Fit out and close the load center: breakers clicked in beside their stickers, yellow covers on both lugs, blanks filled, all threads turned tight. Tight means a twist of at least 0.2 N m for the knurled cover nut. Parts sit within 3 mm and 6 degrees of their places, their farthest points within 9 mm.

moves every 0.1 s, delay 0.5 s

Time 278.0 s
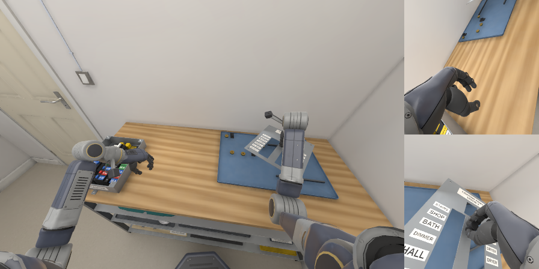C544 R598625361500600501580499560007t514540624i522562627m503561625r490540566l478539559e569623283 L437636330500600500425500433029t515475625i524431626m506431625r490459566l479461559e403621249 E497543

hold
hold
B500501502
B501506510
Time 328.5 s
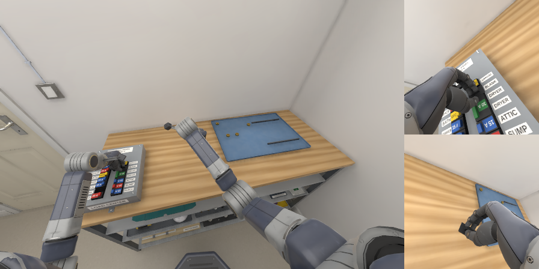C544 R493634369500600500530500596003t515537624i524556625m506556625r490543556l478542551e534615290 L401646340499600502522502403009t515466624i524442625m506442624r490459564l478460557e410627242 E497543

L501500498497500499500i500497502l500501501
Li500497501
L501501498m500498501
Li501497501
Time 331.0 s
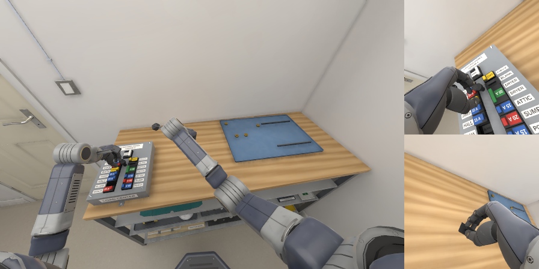C544 R480634368500600500529500596003t515537624i524556625m506556625r490543556l478542551e526611290 L401635339499600500522500403015t515468624i524438626m506438626r490460566l478461560e403622245 E497543

B485535566
B487531558
B490525547
B493518534
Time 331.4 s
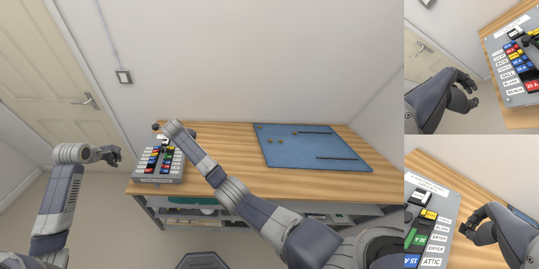C544 R481634368500600500529500596003t515537624i524556625m506556625r490543556l478542551e528610291 L401635339500600500522500402015t515468624i524438626m506438626r490460566l478461560e405622245 E497543

B496510519
hold
hold
hold
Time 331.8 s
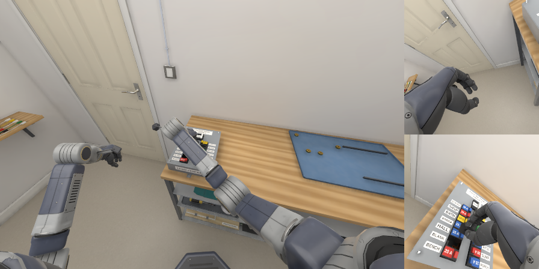C544 R482634368501600500530499596003t515537624i524556625m506556625r490543556l478542551e529611292 L402635340500600500522500402015t515468624i524438626m506438626r490460566l478461560e406622246 E497543

hold
hold
hold
hold
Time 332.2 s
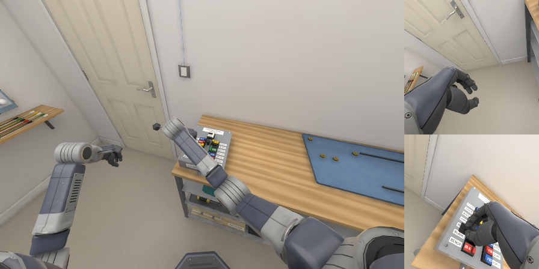C544 R482634368500600500530500596003t515537624i524556625m506556625r490543556l478542551e528611291 L402635340500600500522500402015t515468624i524438626m506438626r490460566l478461560e405622246 E497543

hold
R511505497499500496500 L502499499
R518512494498501492500 L501499499
R523518493497501492500
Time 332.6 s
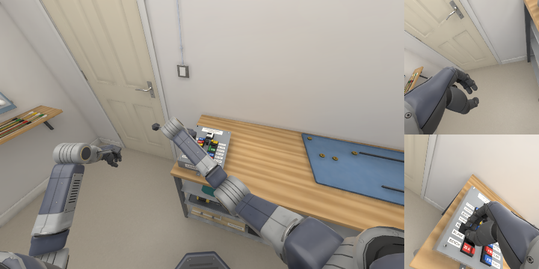C544 R481634368500600500530500596003t515537624i524556625m506556625r490543556l478542551e527610291 L401635339500600500522500402015t515468624i524438626m506438626r490460566l478461560e405622246 E497543

R524521492498501494500
R519519494499501497500
R511517496
R505512498
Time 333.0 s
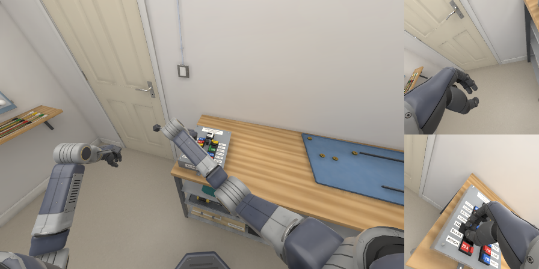C544 R485637367506600499530499595003t515537624i524556625m506556625r490543556l478542551e528612291 L401635339500600500522500402015t515468624i524438626m506438626r490460566l478461560e404622246 E497543

R502508499
R501507498t500512496i500496499
hold
Rm499492496
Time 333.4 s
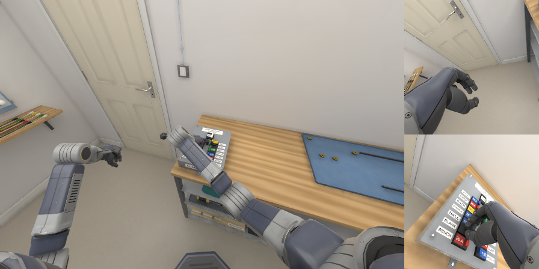C544 R492645365512599496531500595003t515537624i524556625m506556625r490543556l478542551e532617288 L401635339500600500522500402015t515468624i524438626m506438626r490460566l478461560e404622246 E497543

hold
R501506498
R501503498
R501501498
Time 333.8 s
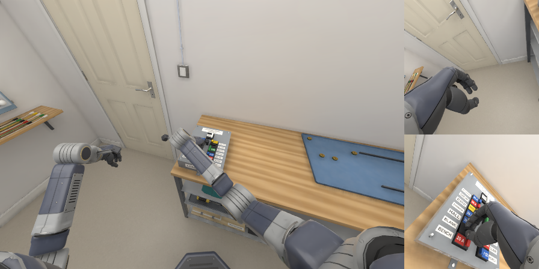C544 R493646366511599497531499595004t514538624i524556625m506558626r490543556l478542551e533617288 L401635340500600500522500402015t515468624i524438626m506438626r490460566l478461560e404622246 E497543

R501500497
R501500496t503511496
R501501497
R501501499
R501501501
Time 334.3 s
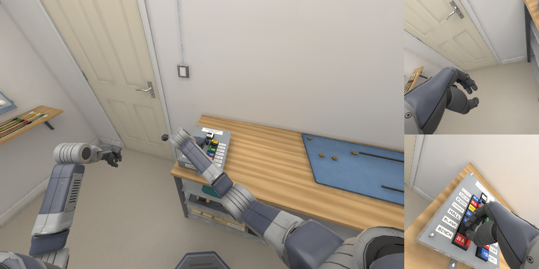C544 R493646365511599497531500595004t514538624i524556625m505557626r490543556l478542551e533617288 L401635340500600500522500402015t515468624i524438626m506438626r490460566l478461560e404622246 E497543

R502501502i498494498
R501501500
R501502498
R500502497
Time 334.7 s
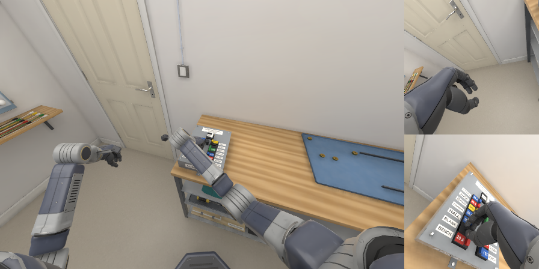C544 R493646365512599497531500595003t514538624i525556626m505557625r490543556l478542551e533617287 L401635339500600500522500402015t515468624i524438626m506438626r490460566l478461560e404622246 E497543

R501503498
hold
R501501499
hold
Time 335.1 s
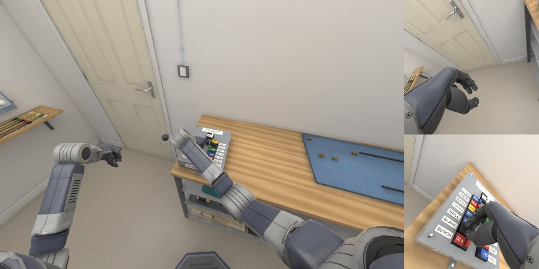C544 R493646365512599496531500595003t514537624i524556626m505556625r490543556l478542551e533617287 L401635339500600500522500402015t515468624i524438626m506438626r490460566l478461560e404622246 E497543

hold
R500501499
R499501499
R497502500
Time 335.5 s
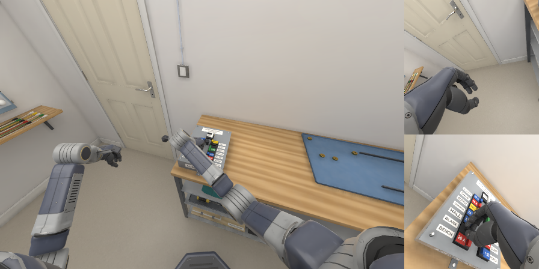C544 R493647365512599497531500595003t514537624i524556626m505556625r490543556l478542551e533617287 L401635339500600500522500402015t515468624i524438626m506438626r490460566l478461560e404622246 E497543

R497502500
R499502499501500503500
R501501499502500505500
R503501498502500506500
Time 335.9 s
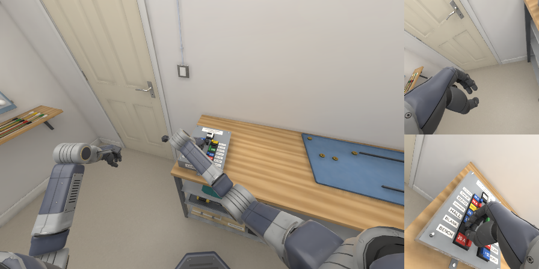C544 R492647365512599497531500595003t514537624i524556626m505556624r490543556l478542551e533617287 L401635340500600500522500402015t515468624i524438626m506438626r490460566l478461560e404622246 E497543

R503501498501500505500
R503501498500500503500
hold
hold
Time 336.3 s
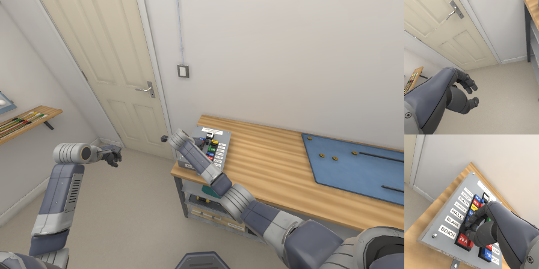C544 R491648365510600498531499595003t514538624i524556626m505556625r490543556l478542551e533618287 L401635340500600500522500402015t515468624i524438626m506438626r490460566l478461560e404622246 E497543

R501499499500500500500i499493498m500495498
hold
hold
hold
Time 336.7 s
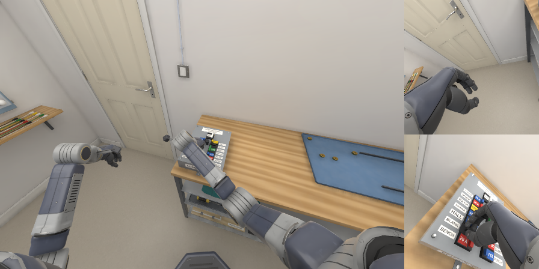C544 R492648365504600499531499595003t514537624i524556626m505556624r490543556l478542551e535619286 L401635340500600500522500402015t515468624i524438626m506438626r490460566l478461560e404622246 E497543

R502500499500500501500t502510497i498494498
R502501498500500502500t501504499i499498499m500498499
R502501498501500502500t500499500i500501500m500501500
R502500498501500502500t500498500i500502500m500502500
R502496498500500502500t500497500i500502500m500503500
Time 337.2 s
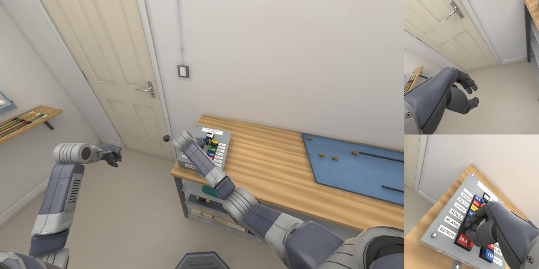C544 R492648365505600499531499595003t514537624i525555626m506556625r490543556l478542551e534619286 L401635339500600500522500402015t515468624i524438626m506438626r490460566l478461560e404622246 E497543

R502492498500499502500
R501490497
R501492494t501500500i500503499r500499502l500499501
R500495491i500502500m500500501r500498506l501498505
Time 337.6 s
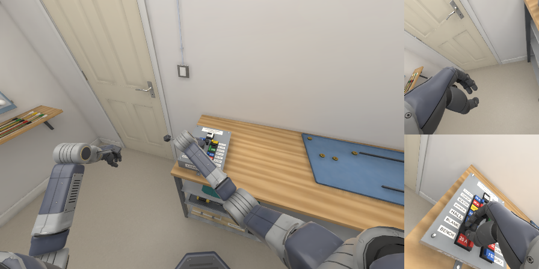C544 R492648365502600500530499595005t514537624i524557626m506556624r490543556l478542551e535620285 L401635339500600500522500402015t515468624i524438626m506438626r490460566l478461560e404622246 E497543

R501499490i500501500m500501501r500499504l501497505
R501505493r500497504l501498505
R501511497r500498504l500500503
R501514499l500500503
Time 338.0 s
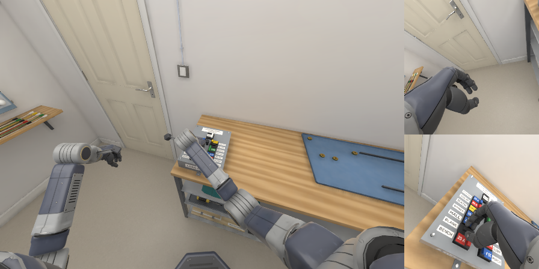C544 R492645364500600500529500596009t514534624i524559626m506559624r490543556l478542551e536621284 L401635339500600500522500402015t515468624i524438626m506438626r490460566l478461560e404622246 E497543

R501517498i500501500
R501518497m501501501r500501502
R501516497i500504501m501502501
R501509496m501503502
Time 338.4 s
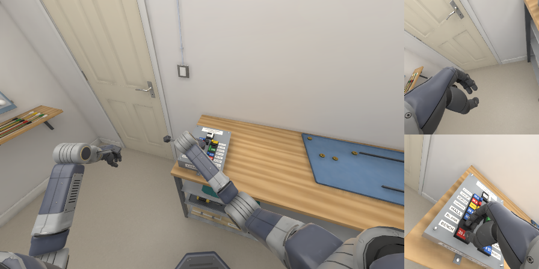C544 R492646362500600501530499596009t515535624i524559625m506559625r490540562l479539557e536622283 L401635340500600500522500402015t515468624i524438626m506438626r490460566l478461560e404622246 E497543

R501502496i501505502m501504502
R501502497i501505502m501504502
R502502497
Rm500503502
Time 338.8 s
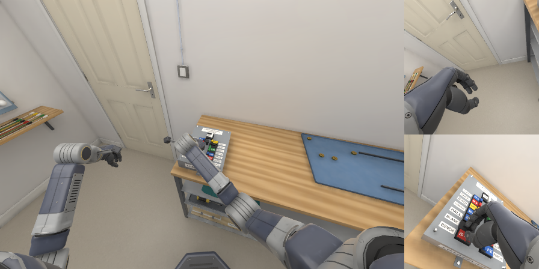C544 R492646363500600503529497596007t515534624i523556624m506557624r490540565l478539559e536623283 L401635340500600500522500402015t515468624i524438626m506438626r490460566l478461560e404622247 E497543

Ri501504501
R502504499
R502508499
R502513499
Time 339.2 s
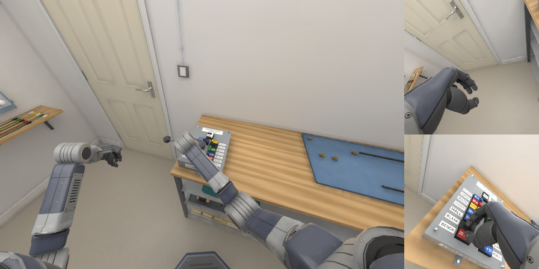C544 R492646362500600501529499596010t515534624i523559625m507560625r490540565l478539559e536622283 L401635340500600500522500402015t515468624i524438626m506438626r490460566l478461560e404622246 E497543

R502518498i501503501m499502501
R502522498
R502522497m500504502
R502519496m500505503
